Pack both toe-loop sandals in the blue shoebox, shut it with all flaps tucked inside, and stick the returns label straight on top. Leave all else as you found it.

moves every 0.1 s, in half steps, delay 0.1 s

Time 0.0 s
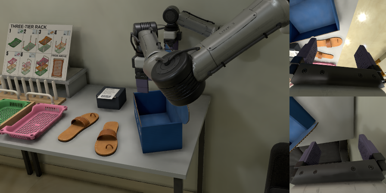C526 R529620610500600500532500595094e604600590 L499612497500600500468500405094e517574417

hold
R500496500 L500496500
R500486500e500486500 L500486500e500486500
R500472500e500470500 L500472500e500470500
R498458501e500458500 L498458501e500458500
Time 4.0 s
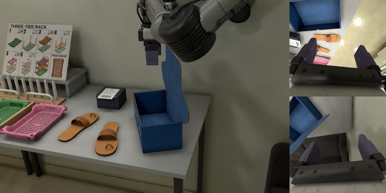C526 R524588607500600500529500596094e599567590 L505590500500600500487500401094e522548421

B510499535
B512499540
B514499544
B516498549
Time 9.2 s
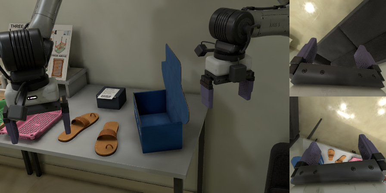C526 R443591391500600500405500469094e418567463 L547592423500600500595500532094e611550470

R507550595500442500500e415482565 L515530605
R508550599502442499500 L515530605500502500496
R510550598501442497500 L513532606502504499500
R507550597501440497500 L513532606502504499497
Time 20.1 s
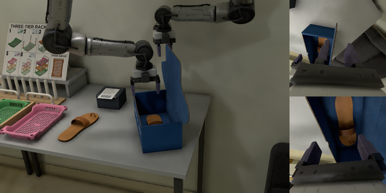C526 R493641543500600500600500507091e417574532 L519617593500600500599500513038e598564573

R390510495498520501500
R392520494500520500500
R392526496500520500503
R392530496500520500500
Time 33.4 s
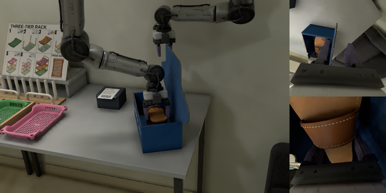C526 R507664528504596472599500513077e435581525 L519617593500600500599500513038e598564573

R500516500
R502504499502500499500
hold
hold
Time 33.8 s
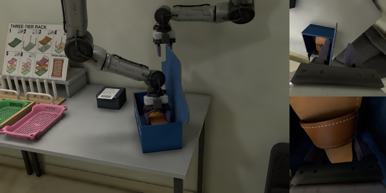C526 R507669529504596473599500513077e437581525 L519617593500600500599500513038e598564573

hold
hold
hold
hold
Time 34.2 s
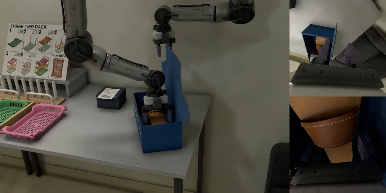C526 R507669528504596473599500513091e437581525 L519617593500600500599500513038e598564573

R499476504
R497450510
R495428510
R493414505500500500493
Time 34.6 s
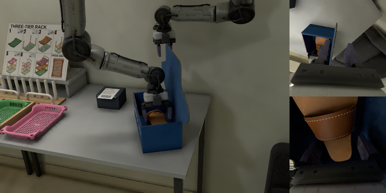C526 R507663529504596473599500513091e434581526 L519617593500600500599500513038e598564573

R490406495504502501500
R486406484513504502484
R479418459529508504500
R475432437544512505485
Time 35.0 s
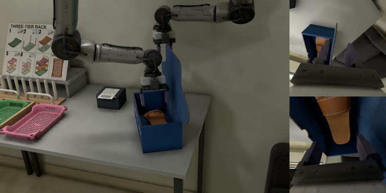C526 R504644529503597478599499511083e425578526 L519617593500600500599500513038e598564573

R477442423553514504500
R484444421554514504490
R499446420554514502500
R513448417553514500489
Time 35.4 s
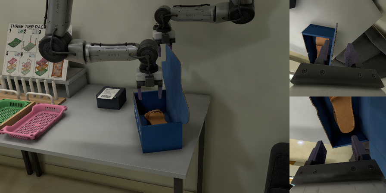C526 R500631514499599513600500502059e419578517 L519617593500600500599500513038e598564573

R530454417548512498500
R544460416544510497489
R556468418535506498500e560510408
R563476420527504499500e555500382
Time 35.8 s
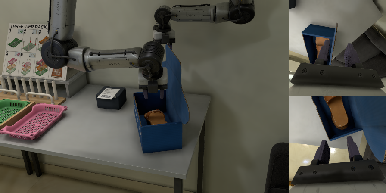C526 R505621496503588546600500493039e427581504 L519617593500600500599500513038e598564573

R568488422523498498500e560488370
R573500431521492499500e570478377
R578512438519482500500e592476401
R576520445517474500500
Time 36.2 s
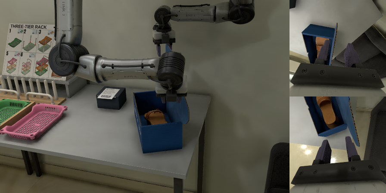C526 R522619479502577563600501496038e446578473 L519617593500600500599500513038e598564573

R563522462515476499500
R542518476511480500500
R519512487
hold
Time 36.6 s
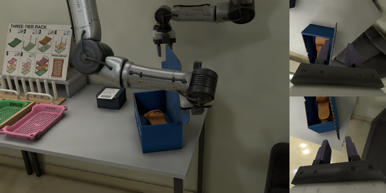C526 R533623471490570570599501513038e463574467 L519617593500600500599500513038e598564573

R500500500
hold
hold
hold
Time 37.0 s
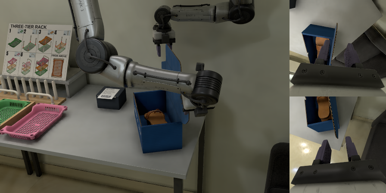C526 R534623471490571570599501513038e463574467 L519617593500600500599500513038e598564573

R495518517 L497524499
R493536534 L493548498
R491544546 L492560496501500502500
R494542543 L495560498e488516483
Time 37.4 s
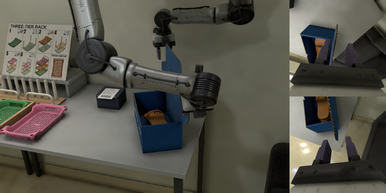C526 R533626474491571570599501513038e462575469 L518622593500600500599500513038e597565573

R496538536 L499554498e488514483
R496532531 L500544500
R497518520 L501526502
hold
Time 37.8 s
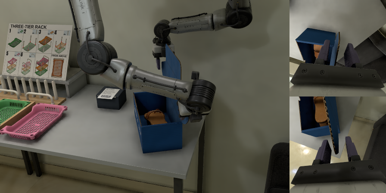C526 R532635482490571570599501513038e462577474 L518633593499600500599501513038e594568570

L499500498
R499500498500500500462 L499498498500500500462
hold
hold
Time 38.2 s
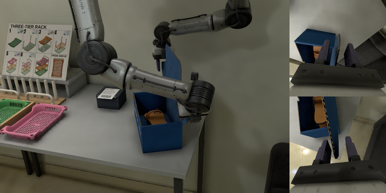C526 R532635484490571570599501513038e462578474 L518635593499600500599501513038e594568570

hold
hold
hold
hold
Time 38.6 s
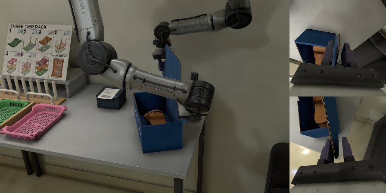C526 R532635483490571570599501513019e462578474 L518635593499600500599501513018e594568570

hold
hold
hold
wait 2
R491500499499516498500 L489500500500484500500
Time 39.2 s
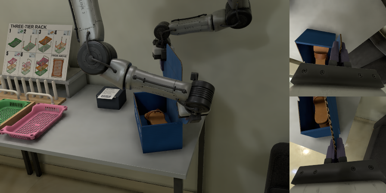C526 R532635483490571570599501513002e462578474 L518635593499600500599501513002e594568570

R478500499499534498500 L477500495500468500500
R464500500500546500500 L468500493500454500500
R461500503500552500500 L466500489500448500500e475496520
R463500509500554500500 L467500484500446500500e474498518
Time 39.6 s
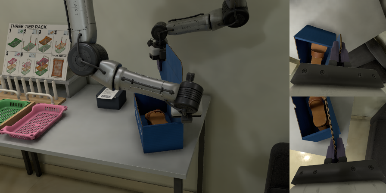C526 R528635483505571570600500492002e452580478 L514635592500600500594500533002e591567573

R465500510500552500500 L468500482501446502500e477496519
R467500514500552500500 L471500479501446502500e479494518
R468500518500554500500 L472500476501446502500e478494516
R468500522500554500500 L475500473500446500500e480494516
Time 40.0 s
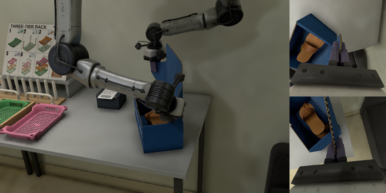C526 R520635485532571563589500454002e434582491 L507634588500600500574500567002e585566577

R471500525500554500500 L478500470500446500500e480494516
R473500527500552500500 L482500468500446500500e485492516
R477500530500552500500 L484500467500448500500e482484526
R481500530500552500500 L488500466501448502500e477472542
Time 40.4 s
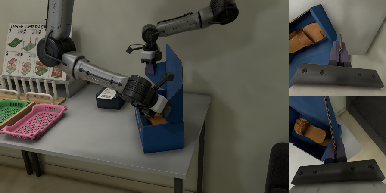C526 R514635490555571545563500423002e421579509 L503635582500600500542500591002e581565580

R484500533500552500500 L492500465500446500500e471464551
R485502535501552497500 L493502464499446498500e467468544
R485506535502550493500 L493506464500448494500e454470538
R484512531506544481500 L490512467498454484500e434482524
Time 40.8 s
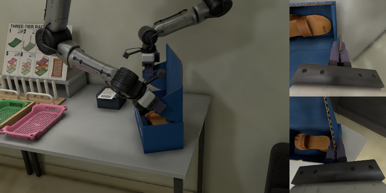C526 R510635497568571520529500404002e415574530 L501635574500600500504500600002e575559589

R484518525507536472500 L488520472499462473500
R483522512506520470500 L482524481500480470500
R485524499504502471500e471504449 L485526493502496471500
R484526491503492473500e495510463 L484526497505504473500
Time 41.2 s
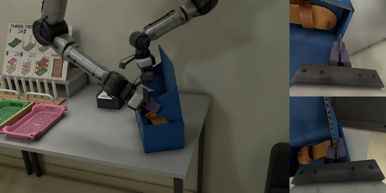C526 R506640503584554503502502400003e408570533 L498639569520598503477502597002e556557591

R486526490501490474500 L485526501505506473500
R490526491498488475500 L487526505505510473500
R491520488498488482500 L491522503505508479526
R497510492497494492500 L494510500502504489500
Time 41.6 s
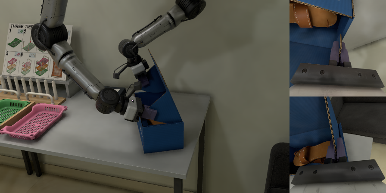C526 R504645500593535511511501401003e413573530 L495644570539592505483501599002e544560585

hold
hold
hold
L500500500
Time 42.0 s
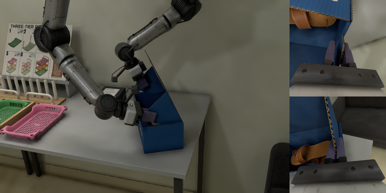C526 R504645500593534513513500401002e413573529 L494644570542591506484501599022e543560584

hold
hold
hold
L489474498
L478448497500502500504
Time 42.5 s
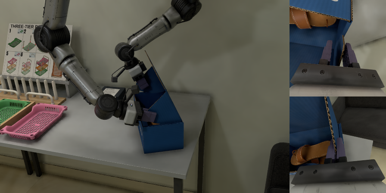C526 R504645500593534513513500401002e413573529 L494644569542591505484502599028e543560584

L468428499501506502500e495480521
L470418500501512504511e500480523
L482412502503530509500e523480528
L495412508505548515505e545484531
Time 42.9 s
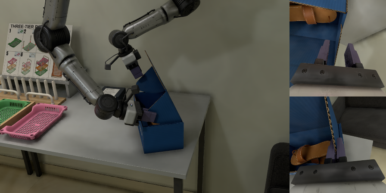C526 R504645500593534513513500401002e413573529 L488628569540592503491500600039e542556589

L506418511506556517500e558490526
L510424509506558517505e560494519
L512428504506560517500e562498512
L516430498506560517506e561504504
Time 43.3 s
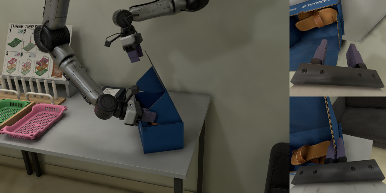C526 R504645500593534512513500401002e413573529 L489609571525597493536497593050e556553595

L522434490506558517500e563508497
L529440479506560517510e562512490
L543450465505560515500e571520479
L561464457507560512512e583526466
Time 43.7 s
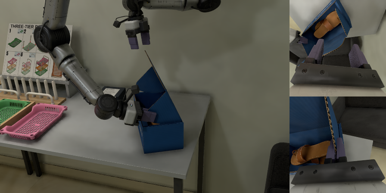C526 R503645500593534512513500401002e413573529 L495596567509599490572500569066e570556593

L583484458506560511500e603524456
L597504463503560509500e621518446
L595524457503554509500e621516433
L580538444505548509500e606518422
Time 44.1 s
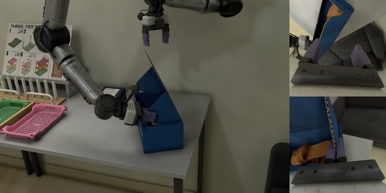C526 R503645500593534512513500401002e413573529 L512595560498600492593504537076e587559586

L551546422506536511500e573524419
L522546413506524511500e538532423
L486542424503514509500e497536439
L462540448502506506500e469536460
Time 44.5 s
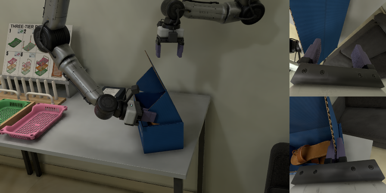C526 R503645500593534513513500401002e413573529 L520604543490599497598511515076e603564569

L449540471500502506500
L451544488500500506500
L460552495498500507500
L471564496498500507496
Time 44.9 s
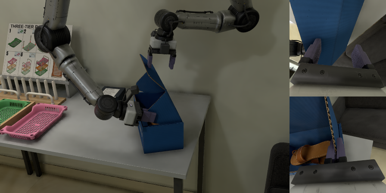C526 R503645500594533512513500401002e413573530 L509614538483599498598517513076e595571563

L487570498500500506500
L500572500500500506483e508504482
L511564502e514502484
L513550502498500501500e511500490
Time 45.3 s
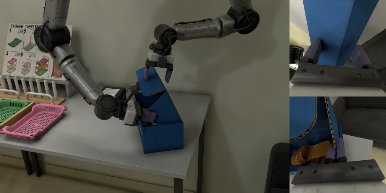C526 R503645500594533512513500401002e413573530 L507626537477597497597523513072e596572560

R500502500 L513530502
hold
hold
hold
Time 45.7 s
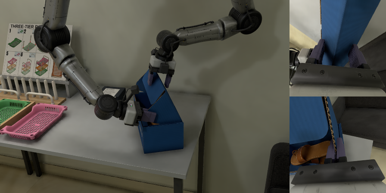C526 R503645500593533512513500401002e413573530 L509630538477597497596524513060e597572559

hold
hold
R500502500499500503526
hold
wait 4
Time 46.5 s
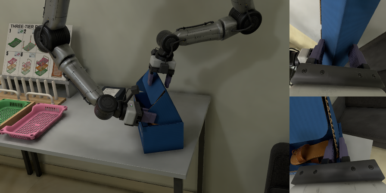C526 R503646500593534512513500401016e413573529 L509630538477597497596524513060e597572559

hold
hold
R489494498
R466486495
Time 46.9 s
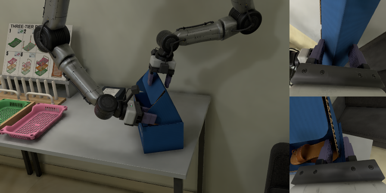C526 R503645500593534512513500401028e413573529 L509630538477597497596524513060e597572559

R442482498503500501500
R427480503506498504500
R421488524512494510503 L498510501501500491500
R421504552522490520500e435462490 L489518500503498480500
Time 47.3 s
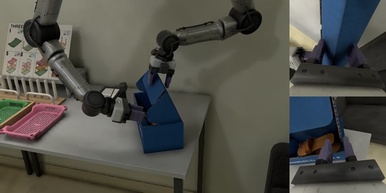C526 R488642501591538516515505401028e401567530 L508631538478598497597522513060e596572559

R423518576530488530504 L482522498504498471500
R428522583533486533500 L478526497503500467497
R433522586535486532500 L480528499504500464508
R434524588536484534500 L480530499504500464500
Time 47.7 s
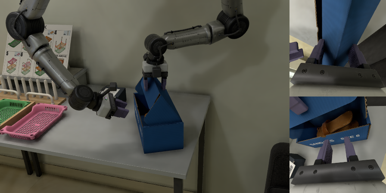C526 R474645516581550532520528406032e392561528 L504635537498600500599502514061e585576559

R435526591536484536503 L482530498504500464500
R440526592536484536500 L484532497505500466500
R445526594537484538503 L487532498505500466500e431510478
R454528597538486540500 L489532500505500466500
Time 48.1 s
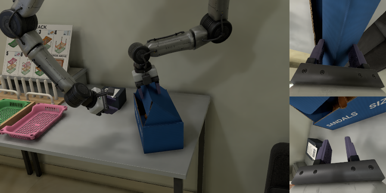C526 R461651536562557554518557420038e387558525 L500641536523597503596476513060e569579557

R459526600538486540500 L491530499504500471500
R463522605539486537500 L494526500503500473500
R463520603537488538500 L494518500502500487510
R461518599537490538500 L489508500500500506509
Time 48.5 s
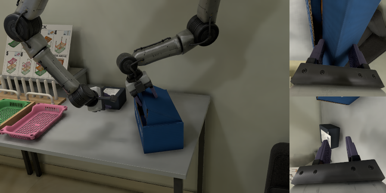C526 R452656557540553575505580440038e391560526 L498646536543590506589456512060e555580553

R465514587532492531503 L487502498497500520518
R474512565525494523500 L482500498496500525500
R484508540516496514500 L482500498496500525528
R495504517506498506500 L482498498496500525500
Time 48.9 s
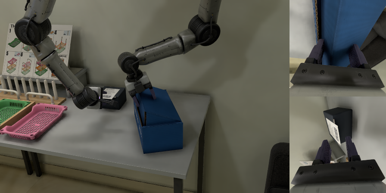C526 R445659574525542587489591459042e398565530 L495647536530595504594470513072e557580553

L487504498496500525520
L487510498496500525500
R499500498 L489518498497500522500
L491524499499500520500
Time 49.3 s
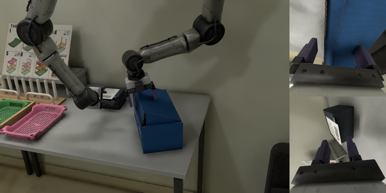C526 R445659575524542587489591460041e399566530 L492648535515599502598484514092e561580554

L496526499497500516500e516504490
L498526501498500511500
L500524500499500509500
L500522500499500509500
